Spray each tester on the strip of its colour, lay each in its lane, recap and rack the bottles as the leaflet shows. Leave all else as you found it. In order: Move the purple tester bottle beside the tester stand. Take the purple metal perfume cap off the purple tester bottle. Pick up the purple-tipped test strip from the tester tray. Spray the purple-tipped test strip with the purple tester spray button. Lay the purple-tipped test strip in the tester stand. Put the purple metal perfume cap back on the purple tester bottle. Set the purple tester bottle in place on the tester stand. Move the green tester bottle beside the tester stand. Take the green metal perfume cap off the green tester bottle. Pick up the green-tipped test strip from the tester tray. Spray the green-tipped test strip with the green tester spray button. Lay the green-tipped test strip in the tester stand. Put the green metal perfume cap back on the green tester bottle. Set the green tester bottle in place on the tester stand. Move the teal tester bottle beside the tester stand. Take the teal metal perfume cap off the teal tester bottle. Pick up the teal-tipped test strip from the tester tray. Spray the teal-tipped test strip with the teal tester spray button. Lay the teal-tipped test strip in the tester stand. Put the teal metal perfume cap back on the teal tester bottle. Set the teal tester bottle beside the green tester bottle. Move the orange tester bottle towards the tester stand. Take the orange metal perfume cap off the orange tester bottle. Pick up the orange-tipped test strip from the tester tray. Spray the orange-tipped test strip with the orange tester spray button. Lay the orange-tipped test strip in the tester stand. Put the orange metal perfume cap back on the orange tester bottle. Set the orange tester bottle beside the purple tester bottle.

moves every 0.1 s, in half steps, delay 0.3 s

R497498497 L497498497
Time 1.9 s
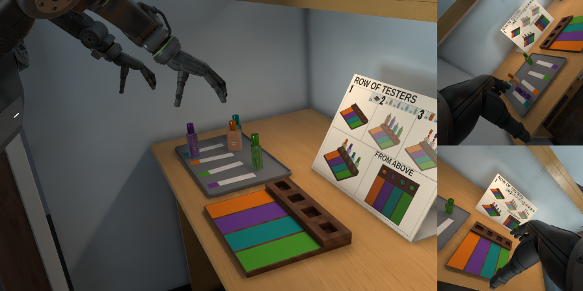C523 R483569481500600500600500510081t513490603i518589604m503590605r489590602l476588586e440497410 L428584580500600500400500490081t513510603i518411604m503411605r489410602l476412586e347493574

hold
Li501500500r500509501l500502501
Lm501500500r500536496l502520506
Li502500500m502500500r502553473l505545497
Lr502543457l506551473
Lr502520462l503531461
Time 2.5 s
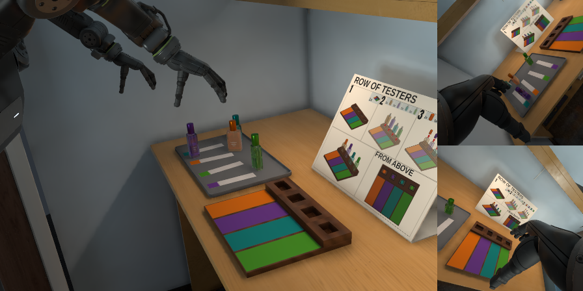C523 R483569481500600500600500510081t513490603i518589604m503590605r489590602l476588586e440497410 L428584580500600500400500490081t513510603i518411604m504411605r489424603l477418589e347493574

Lr501503481l502510469
Ll500500489
Lr500499496l501500496
hold
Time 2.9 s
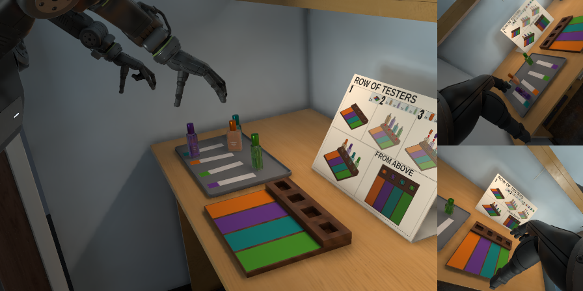C523 R483569481500600500600500510081t513490603i518589604m503590605r489590602l476588586e440497410 L428584580500600500400500490081t513511603i520411604m505411605r492467559l482467555e347493574

Ri501500500r500491501l500498501 Lr500500498
Rm501500500r500464495l502480506 Ll500500499
Ri502500500m502500500r502447473l505455497
Rr502457456l506449473
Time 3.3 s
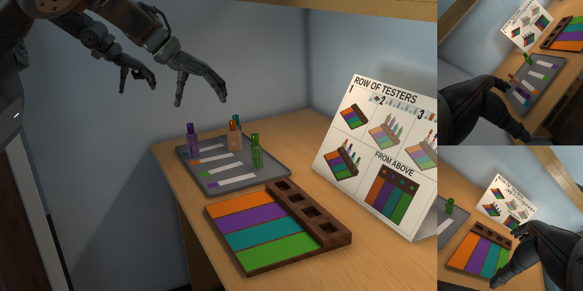C523 R483569481500600500600500510081t513490603i518589604m503590605r489588603l476587586e440497410 L428584580500600500400500490081t513511603i520411604m505411605r492466556l482467551e347493574

Rl503469461
Rl502490471
Rl500500487
Rr500501496l501500495
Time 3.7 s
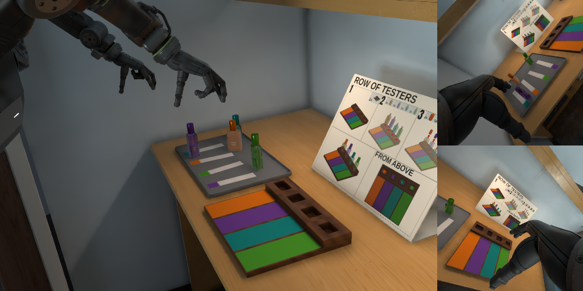C523 R483569481500600500600500510081t513490603i520589604m505590605r491533563l482532564e440497410 L428584580500600500400500490081t513511603i520411604m505411605r492466556l482467550e347493574

B504498503
B515494510
B529490519
Rr500500499 B539486525
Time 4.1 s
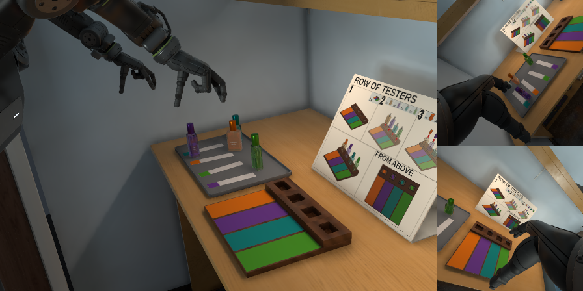C523 R483569481500600500599500510081t513489603i520589604m505590605r491534557l482533551e441497410 L428584580500600500401500490081t513511603i520411604m505411605r492466556l482467550e347493573

L513502496 B541485527
B536487524
B525491516
hold
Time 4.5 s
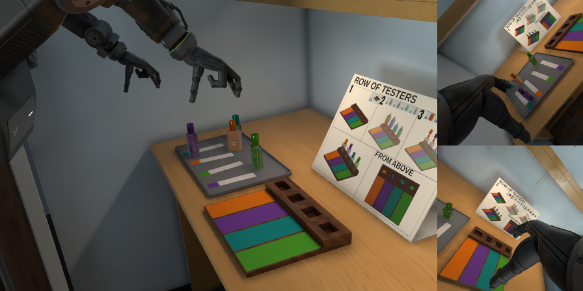C523 R497570486500600500599500517081t513489603i520589604m505590605r491534556l482533550e458498412 L435584581500600500401500483081t513511603i520411604m505411605r492466556l482467550e355493569

hold
hold
hold
hold
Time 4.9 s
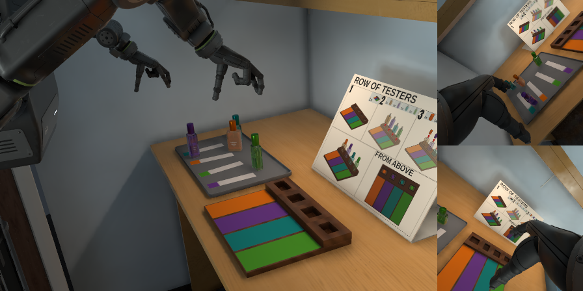C523 R503569488500600500598500519081t513489603i520589604m505590605r491534556l482533550e466497413 L438584582500600500402500481081t513511603i520411604m505411605r492466556l482467550e357493567

hold
hold
hold
hold
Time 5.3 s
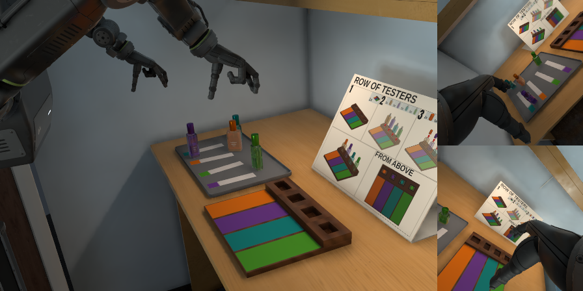C523 R503570488500600500598500519081t513489603i520589604m505590605r491534556l482533550e466498414 L438585582499600500402499481081t513511603i520411604m505411605r492466556l482467550e358494568

hold
hold
hold
R500500494i500499500 Li500501500
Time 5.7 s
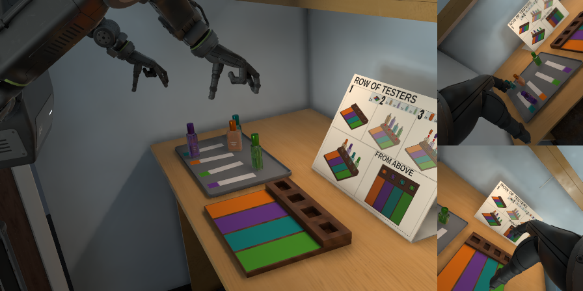C523 R502569488500600500598500519081t513489603i520589604m505590605r491534556l482533550e466497413 L437584582500600500402500481081t513511603i520411604m505411605r492466556l482467550e358493568

R499504487500498500500t500505501i500492501m500495500 Lt500494501i500509501m500506500
R501510475e512516475 Lt500489501i500514501m500512500
R509522451500494500500t500505501m500495500e520530448 Lt500489501i500514500m500512500
R516536426500492500500t500505500m500495500 Lt500488500i500512500m500512500
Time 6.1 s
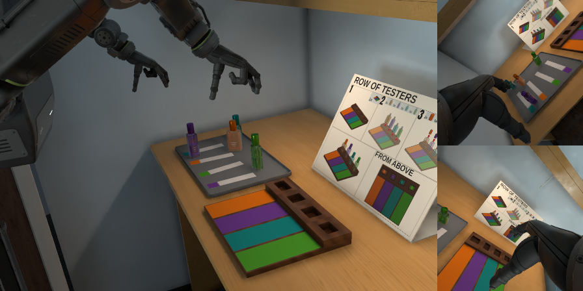C523 R503570488500600500598500520081t513491604i520586605m505588605r491534556l482533550e466497413 L438584582500600500402500481081t513509604i520414605m505412605r492466556l482467550e358494568

R524548402500490500500t500506501i500498500m500498500 Lt500488500i500510500m500512500
R524556388500490500500t500514502i500493501m500494501r500500498l500500498 Lt500489500i500505500m500511500
R526560381500490500500t499500500i500501500m500498500r500501500l500501500 Lt500495500i500504500m500505500
R525562379500492500500t500497499i500502500m500499500r500500501l500500501e499554390 Lt500496500m500503500
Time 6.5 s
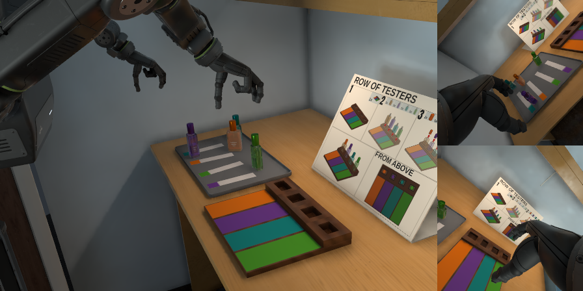C523 R505575478500600500597500524071t513498605i520580605m505582605r491534556l482533550e469502402 L438584582500600500402500481052t513494605i520431605m505428605r492466556l482467550e358494568

R521558388500490500500r500500501l500500501e494562394 Lt500493499i500505499m500503499r500500499l500500499
R520550400500492500500e491570402 Lt500499500i500501500m500501500r499500500
R516538423500492500500e489556426 Lt500501500i500499500r500499500
R511526447 Lt500502500r500500501
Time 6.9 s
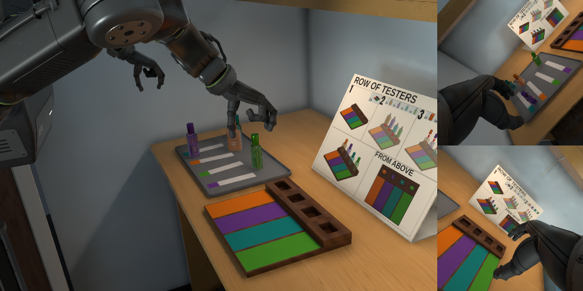C523 R510585458500600500596500529068t513499605i520580606m505580605r492534556l482533550e469511383 L438584582500600500402500481039t513486604i520436605m505435605r492466555l482467550e358494568

R505514470 Ll500500501
hold
hold
hold
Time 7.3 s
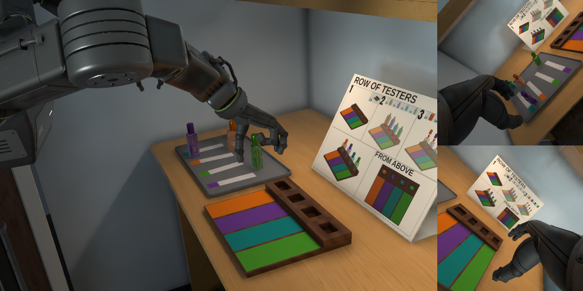C523 R512591447500600500595500533069t513498604i520580606m505580605r492534556l482533550e467518373 L438584582500600500402500481039t513487604i520435605m505435605r492466556l482467550e358494568

hold
hold
hold
L497498497
R497496497 L496496496
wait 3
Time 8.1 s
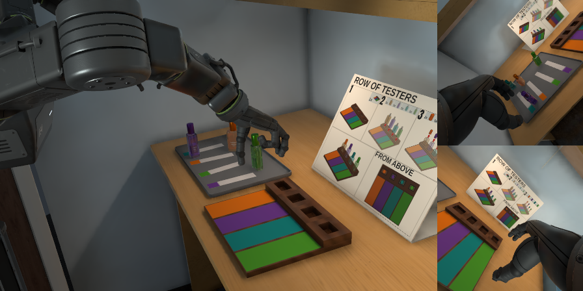C523 R512591447500600500595500533069t513498604i520580606m505580605r492534556l482533550e467518372 L438584582500600500402500481039t513487604i520435605m505435605r492466556l482467550e358494568

hold
hold
L498500507
L500506524504504502500e489528518
L502514547507508505500e479558533
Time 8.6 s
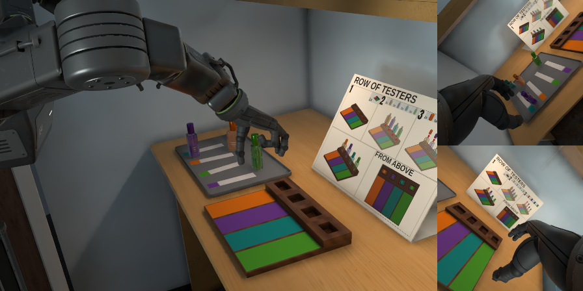C523 R512591447500600500595500533069t513498604i520580606m505580605r492534556l482533550e467518372 L438584581500600500402500481039t513487604i520435605m505435605r492466556l482467550e358493567

L507526564510516507500e477592549
L514540569507528510500e485622557
L532550555502544511500e506642563
L553552530497560511500e534650561
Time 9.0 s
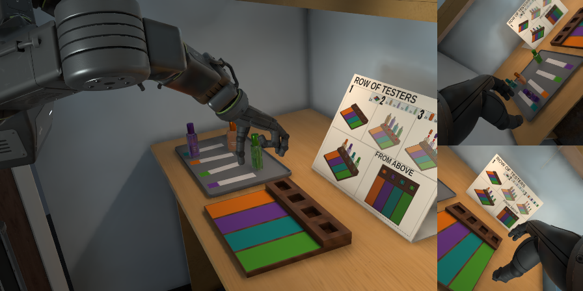C523 R512591447500600500595500533069t513498604i520580606m505580605r492534556l482533550e467518372 L438586588498600503401498485039t513487604i520435605m505435605r492466556l482467550e355502572

L575544502493576507500e564644555
L589528475490588501500e590624545
L595508459490590493500e601596532
L587492453492580488500
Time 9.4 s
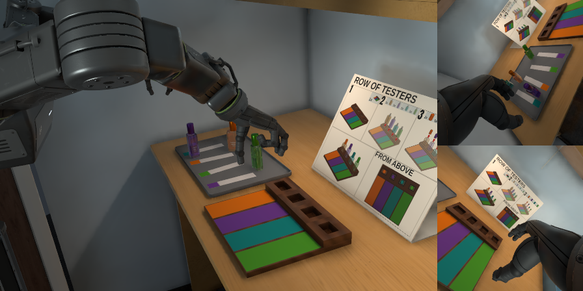C523 R512591447500600500595500533069t513498604i520580606m505580605r492534556l482533550e467518372 L445595596492600503402492516039t513487604i520435605m505435605r492466556l482467550e358526582

L565484459495562488500
L539484472498538491500
L516490485500518494500
hold
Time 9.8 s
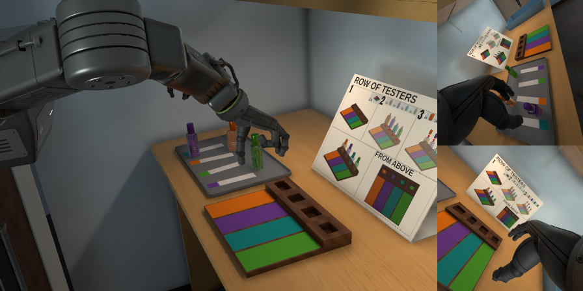C523 R513591447500600500595500533069t513498604i520580606m505580605r492534556l482533550e467518372 L461596589498600500420498560039t513487604i520435605m505435605r492466556l482467550e374540587

hold
hold
L499498499500500500500
R499508499e501508501 L499506499e503510500
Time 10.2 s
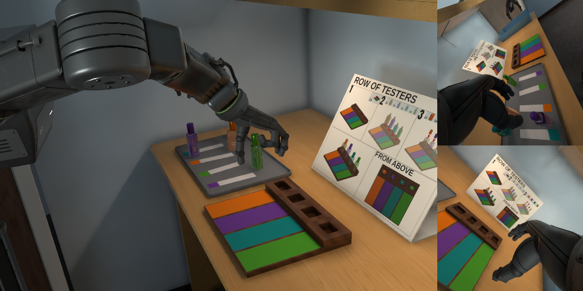C523 R512591447500600500595500533069t513498604i520580606m505580605r492534556l482533550e467518372 L463595587500600500425500566039t513487604i520435605m505435605r492466556l482467550e376542587

R497524497e501524501 L499522499e503526500
R497540497e501540501 L497540497e503542500
R497550497e501550501 L497550497e503552500
R499548499e501552501 L499548499e503552500
R499536499e501540501 L499534499e503542500
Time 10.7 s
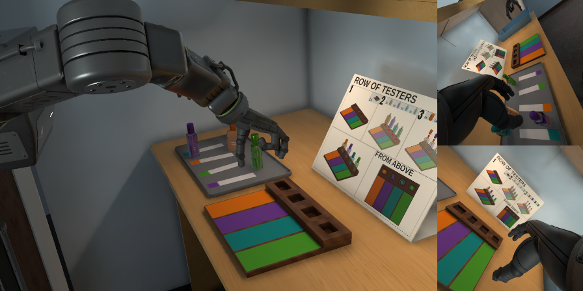C523 R512594447500600500595500533069t513498604i520580606m505580605r492534556l482533550e467521372 L463598588500600500425500566039t513487604i520435605m505435605r492466556l482467550e377545587

hold
hold
hold
hold
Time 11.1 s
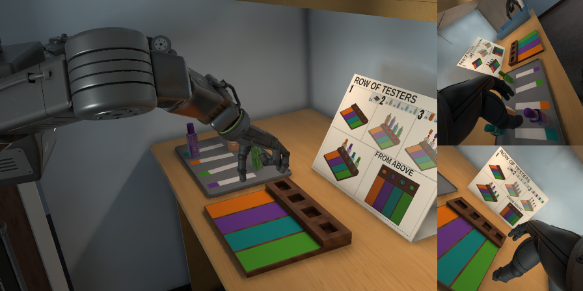C523 R512601447500600500595500533069t513498604i520580606m505580605r492534556l482533550e467528372 L463605588500600500425500566039t513487604i520435605m505435605r492466556l482467550e377552587

hold
hold
hold
hold
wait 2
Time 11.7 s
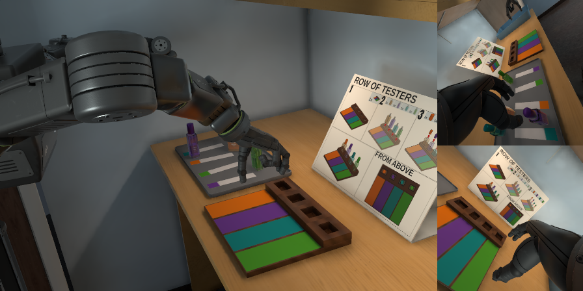C523 R512601447500600500595500533069t513498604i520580606m505580605r492534556l482533550e467528372 L463605588500600500425500566039t513487604i520435605m505435605r492466556l482467550e377552587

L500510497
L500524497
L502546496
L502564496
L500572497
L499570499
L499554499
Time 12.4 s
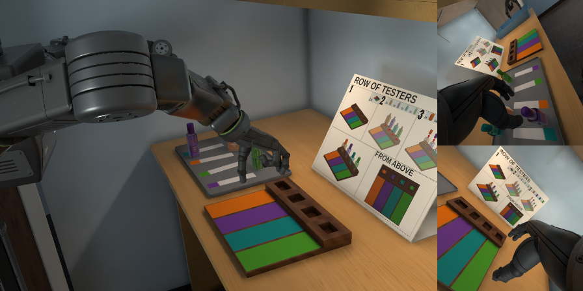C523 R512601447500600500595500533069t513498604i520580606m505580605r492534556l482533550e467528372 L463610588500600500425500566039t513487604i520435605m505435605r492466556l482467550e378554587

L499536499t500497500i500502500m500503500
L497518497t500495500i500504500m500505500
L497508497i500504500m500505500
Lt500496500i500504500m500505500
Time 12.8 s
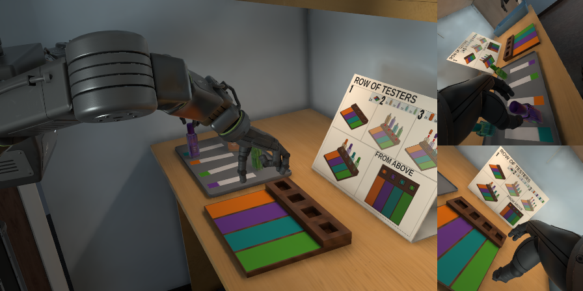C523 R512601447500600500595500533069t513498604i520580606m505580605r492534556l482533550e467528372 L464622588500600499425500566039t513487604i520435605m505435605r492466556l482467550e380557586

Lt500497500i500504500m500505500
Lt500497500i500504500m500505500
Lt500497500i500504500m500505500
Lt500496500i500504500m500505500
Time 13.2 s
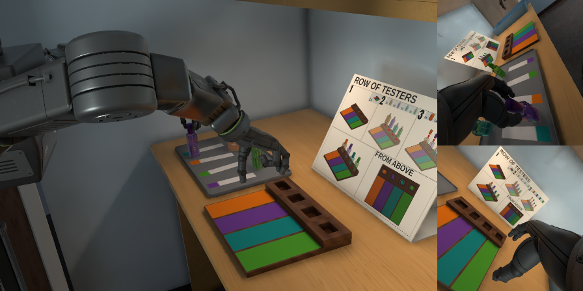C523 R512601447500600500595500533069t513498604i520580606m505580605r492534556l482533550e467528372 L463623588500600500425500566029t513481604i520440605m505441605r492466556l482467550e380557586

L500496497t500496500i500504500m500505500
L499482499t500501500i500504500m500501500
L497466497i500504500m500500499
L497452497i500504500
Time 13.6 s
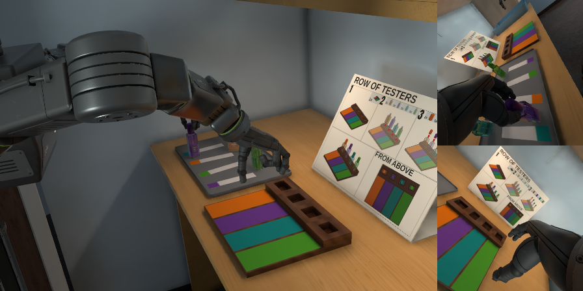C523 R512601447500600500595500533069t513498604i520580606m505580605r492534556l482533550e467528372 L463623588500600500425500566020t513478604i520445605m505446606r492466556l482467550e380557586

L497448497i500505500
L499462499i500505500
Li500505500
Li500505500
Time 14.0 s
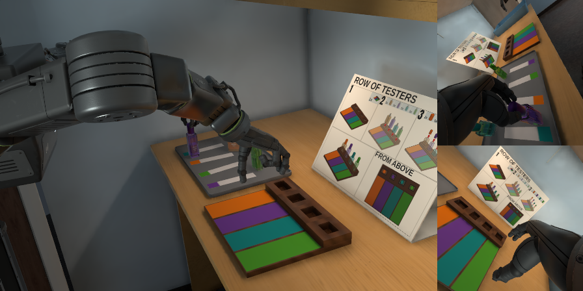C523 R512601447500600500595500533069t513498604i520580606m505580605r492534556l482533550e467528372 L463618588500600500425500566019t513480604i520450605m505447605r492466556l482467550e379555587

Lt500498500i500502500
Lt500492499i499502499m500503499r500500499l501500499
Lt500497500i500502500m500502500
Lt500495500m500504500
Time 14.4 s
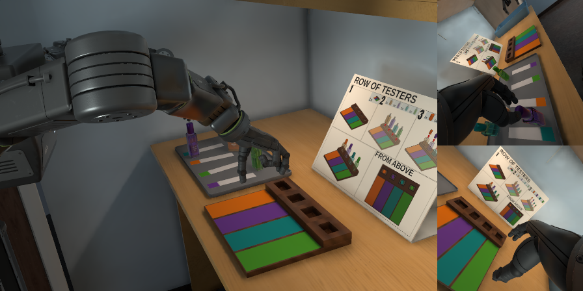C523 R512601447500600500595500533069t513498604i520580606m505580605r492534556l482533550e467528372 L464615588500600500425500566016t513480604i520456606m505447605r492466556l482467550e378555587

Lt500497501m500504501
Lt500496500m500504500
Lt500495500m500505500
Rt500502500m500499500 Lt500494500m500505500
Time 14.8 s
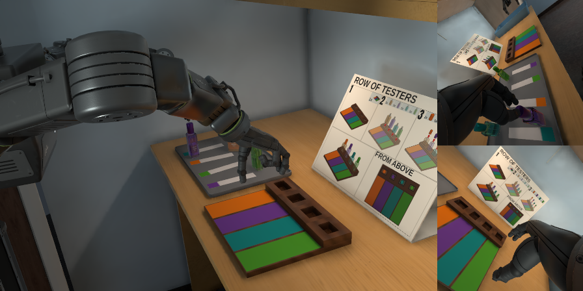C523 R512601447500600500595500533069t513498604i520580606m505580605r492534556l482533550e467528372 L464615588500600500425500566008t513474604i520457606m505450605r492467555l483467550e378555587

R497500500504502502500t500506500i500494500m500493500 L502498490500502500500m500505500
R495504507511504500500i500490500m500490500 L507498478500506500500t500495500
R492510518523508501500t500505500m500495500 L519496453501510499500t500497499i500502499m500501499
R489516529532514503500t500505500i500497500m500496500 L530496429501516499500t500491497i499505498m500504498r500500499l500500499
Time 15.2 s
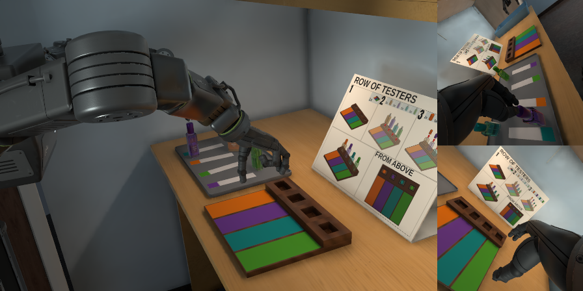C523 R512601447500600500595500533068t513499604i520580606m505580605r492534556l482533550e467528372 L464615588500600500425500566000t513468605i520458606m505456605r492467555l483467550e378555587

R487522539541516503500 L541496405500518500500t501486494i498507497m499506497r500500497l500500498e543516499
R484526547544518503500t500513500i500496500m500493499r500500498l500500499 L550496389500520500500t501492497i498504498m500504498l501500498e554520496
R481528553545518502500t500501500i500501500m500499500r500500499l501500500 L554496379500520500500t500497499i499502499m500501499l501500498e564526493
R481530556545520502500t500499500i500499500 L556496375500520500500m500501500r500500498l500500498
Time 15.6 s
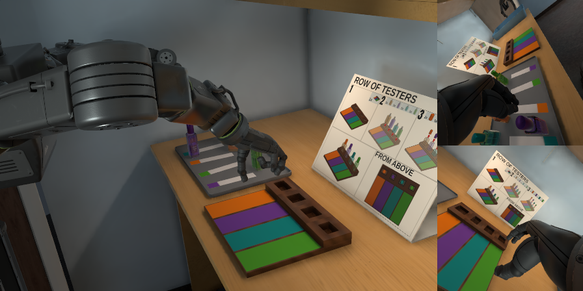C523 R511603451499599513596497527053t513506604i520571606m505571606r492534556l482533550e468534371 L467615580500600500429500571000t513465604i520459605m505458605r492467555l482467549e382557586

R479530557545520502500i500501500r500500501 L555496373499520499500r500499498
R481532559547520503500 L555496373499520499500l500499499
R481532559547518503500e506584516 L555496373499520499500
R481532559547518503500e504586519 L556496372500520500500l500499500
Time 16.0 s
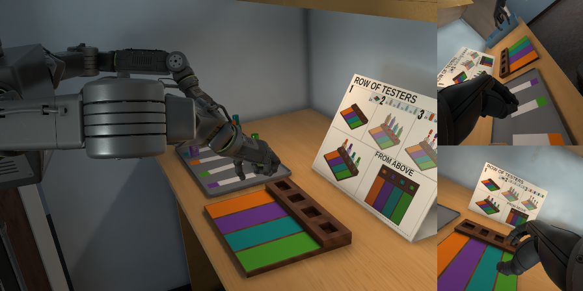C523 R509608461500592538599493515048t513510605i520570606m505569605r492534555l483533550e470545371 L477614560499600500438500579000t513465604i520459605m505458605r492467552l482467546e393562585

R478532559545520502500e500590524 L556496372501520499500
R478532559545520502500e496596528 L556494372500520497500
R478532559545520502500e490600531 L555494373499520499500
R479532557545518502500e480608532 L553496375499520499500
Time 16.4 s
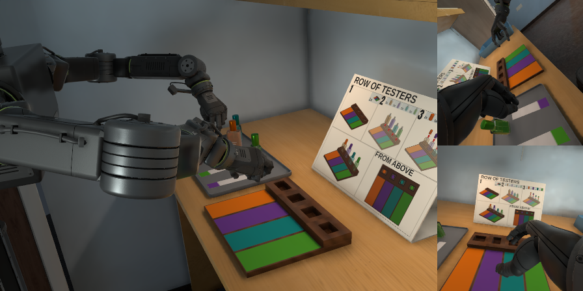C523 R506613472504579561600493502049t513508605i520570606m505570606r492534556l483533550e471559374 L487614538499600500448500586000t513465604i520459605m505459605r492466551l482466546e409567580

R481534550544518503500e468616530 L551496382499520499500
R486538540540516502500e456618527 L548496390499520499500
R490550528531514501500e452608522 L538500411500516497500
R493560522e454592524 L528508433500514497500
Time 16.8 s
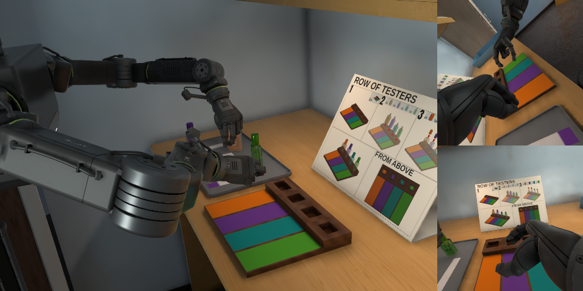C523 R503618483511561578599496489049t513508605i520570606m505570606r492534556l483533550e468577379 L497614517500600500459500591000t513465604i520459605m505459605r492466551l482466546e425570570

R498556527510504499500e461576531 L516518461
R503546538e469562543 L505524482
R508536550e474554554 L500530494
R508532556e478548561 L497530500500500500500
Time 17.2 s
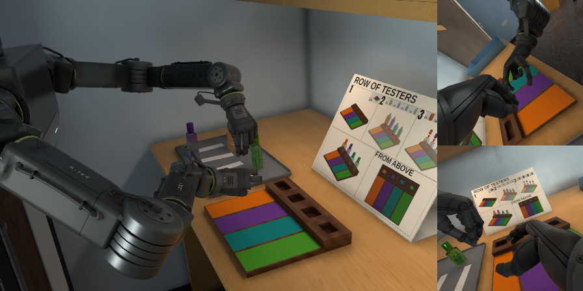C523 R502626489516548586598500482049t513508605i520570606m505570606r492534556l483533550e461593383 L503615502500600500468500595000t513465604i520459605m505459605r492466551l482466546e434572561

R507526548e479540554 L497524500
R504520537e483530543 L497514500
R502510520
R500504508
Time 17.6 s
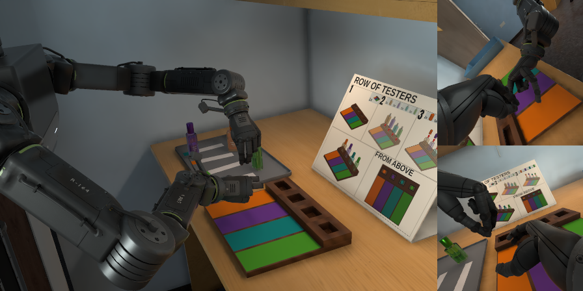C523 R503632497516547587598500482049t513508605i520570606m505570606r492534556l483533550e456601392 L504620501500600499469501595000t513465604i520459605m505459605r492466551l482466546e434574560

hold
hold
hold
L494498508500498500500t500498499i499501500m500500499
